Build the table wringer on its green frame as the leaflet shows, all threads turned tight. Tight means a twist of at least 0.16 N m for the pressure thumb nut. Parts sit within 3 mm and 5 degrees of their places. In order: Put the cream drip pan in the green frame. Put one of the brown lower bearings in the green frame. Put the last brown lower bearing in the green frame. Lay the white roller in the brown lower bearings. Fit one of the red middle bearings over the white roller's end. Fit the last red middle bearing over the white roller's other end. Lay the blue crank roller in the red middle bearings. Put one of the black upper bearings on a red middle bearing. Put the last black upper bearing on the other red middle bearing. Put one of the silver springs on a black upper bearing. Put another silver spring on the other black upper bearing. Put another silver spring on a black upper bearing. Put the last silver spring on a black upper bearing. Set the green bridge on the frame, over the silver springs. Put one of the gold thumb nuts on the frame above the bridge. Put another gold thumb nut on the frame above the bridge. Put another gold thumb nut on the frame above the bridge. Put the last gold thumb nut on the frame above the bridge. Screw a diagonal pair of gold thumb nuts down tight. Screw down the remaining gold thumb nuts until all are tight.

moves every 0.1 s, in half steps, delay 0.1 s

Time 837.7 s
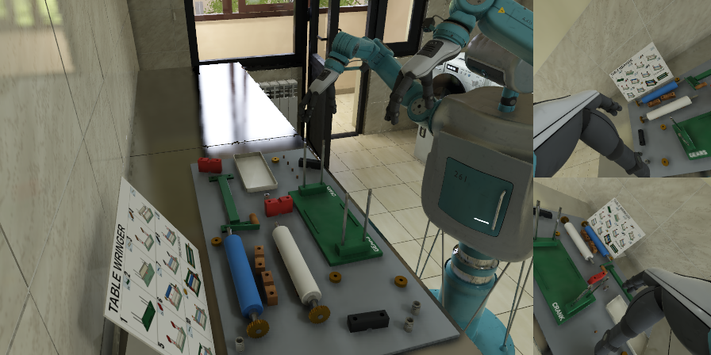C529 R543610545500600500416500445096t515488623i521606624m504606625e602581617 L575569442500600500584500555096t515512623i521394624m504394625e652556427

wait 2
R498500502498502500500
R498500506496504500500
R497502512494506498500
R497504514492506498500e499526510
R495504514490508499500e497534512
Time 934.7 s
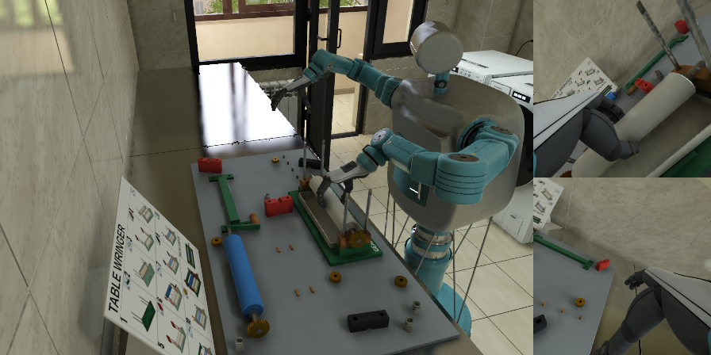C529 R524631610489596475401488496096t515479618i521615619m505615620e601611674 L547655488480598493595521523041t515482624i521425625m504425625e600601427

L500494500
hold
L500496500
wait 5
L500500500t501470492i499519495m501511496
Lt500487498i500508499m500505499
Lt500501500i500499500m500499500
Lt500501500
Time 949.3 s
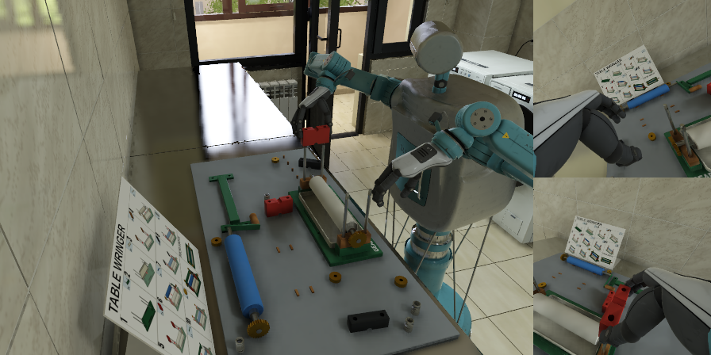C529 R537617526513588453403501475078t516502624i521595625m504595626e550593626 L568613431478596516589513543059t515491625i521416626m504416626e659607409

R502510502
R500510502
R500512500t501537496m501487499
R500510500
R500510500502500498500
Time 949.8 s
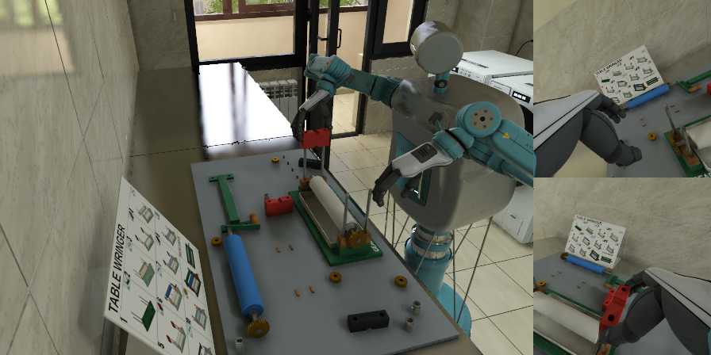C529 R537619526512587453403500475078t516502624i521595625m504595625e550595627 L568613431478596516589513543059t515491625i521416626m504416626e659607409

hold
R500500498500500500500
hold
hold
hold
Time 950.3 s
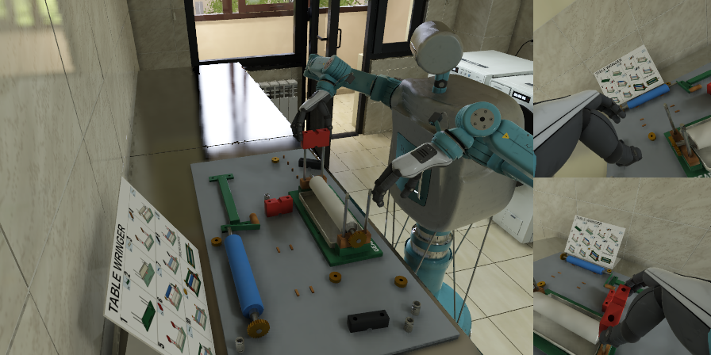C529 R537619526512587453403500475078t515502624i521595625m504595625e550595627 L568613431478596516589513543059t515491625i521416626m504416626e659607409

hold
hold
R500498502502498498500
R500498502502498496500
hold
R502504502
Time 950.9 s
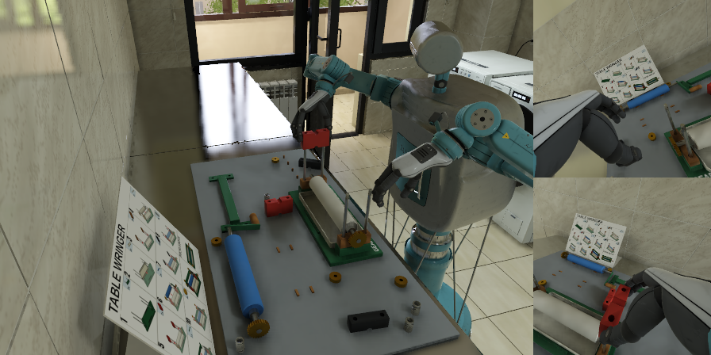C529 R537619526514587454403502475078t515502624i521595625m504595625e550595626 L568613431478596516589513544059t515491625i521416626m504416626e659607409

R502506502
hold
hold
hold
R502518502
R502538500
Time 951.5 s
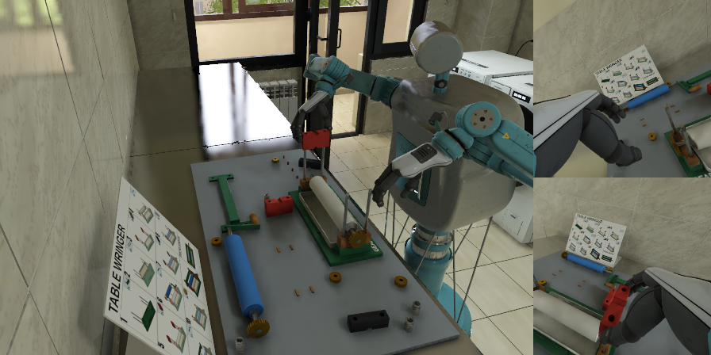C529 R537620526514587453403502475078t515502624i521595625m504595625e550595627 L568613431478596516589513543059t515491625i521416626m504416626e659607409

R500552500
R500560502t503537496i499472500m500488499
R500562502
R500562500
R502562500e498528502
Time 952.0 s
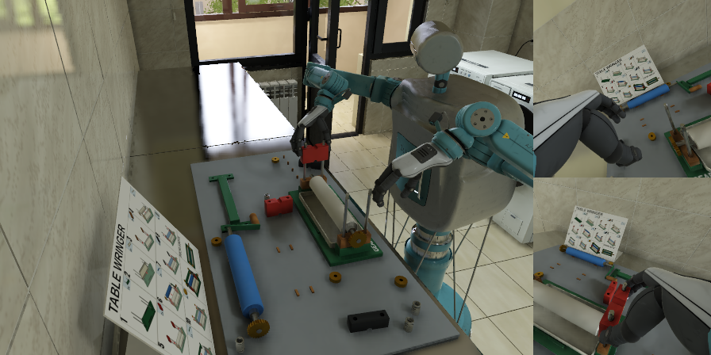C529 R537633526514587454403502475078t516502624i521595625m504595625e549603628 L568613431478596516589513543059t515491625i521416626m504416626e659607409

R502560500e500522504
R500548502e500522502
R500534502
R500520500
hold
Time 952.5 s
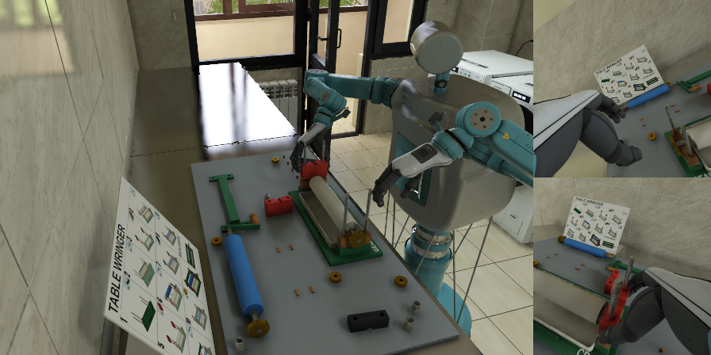C529 R537647526514587454403502475078t516502624i521595625m504595625e549609628 L568613431478596516589513544059t515491625i521416626m504416626e659607409

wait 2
Rt501528498i500479500m500491499
Rt500510501i500493501m500497500
Rt500499500i500501500m500501500
Rt500499500i500501500m500501500
Rt500499500i500502500m500502500
Rt500499500i500502500m500502500
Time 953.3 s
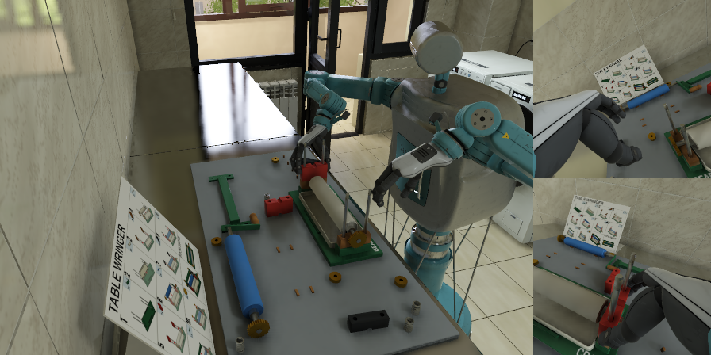C529 R537648526514587454403502475082t516499624i521596625m504597625e549610628 L568613431478596516589513543059t515491625i521416626m504416626e659607409

Rt500494500i500505500m500505500
Rt500492499m500507500
Rt500494500i500504500m500504500
Ri500501500m501500500
Rt499500500i500499500m500499500
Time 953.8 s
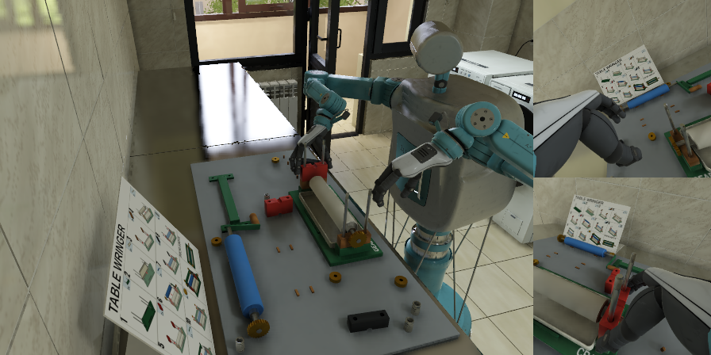C529 R537647526514587454403502475096t516492624i521603625m504603625e549610628 L568613431478596516589513543059t515491625i521416626m504416626e659607409

Rm500499500
hold
hold
hold
R498484508
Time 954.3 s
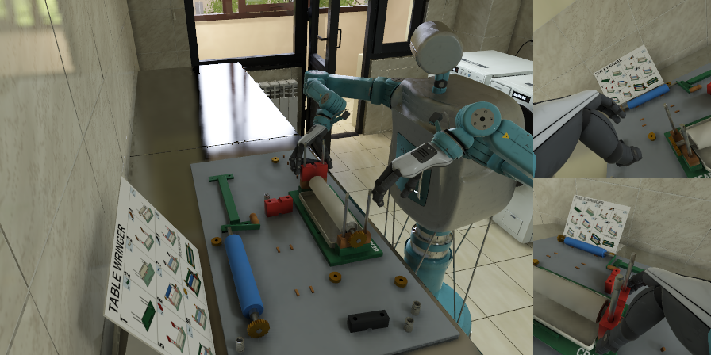C529 R537647526514587454403502475095t515492624i521602625m504602625e549610628 L568613431478596516589513543059t515491625i521416626m504416626e659607409

R495464518
R493440526
R491422526
R495410518
R496406508e508450500
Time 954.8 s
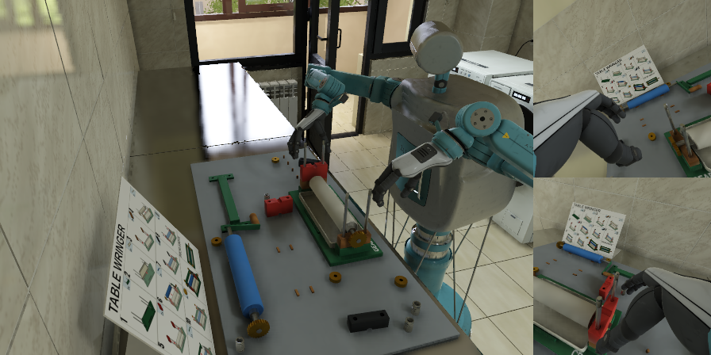C529 R536634532514587454403502475095t515492624i521602625m504602625e551604633 L568613431478596516589513543059t515491625i521416626m504416626e659607409

R500410502e508446494
R500420500e505456488
R500440500
R500460500
R500480500
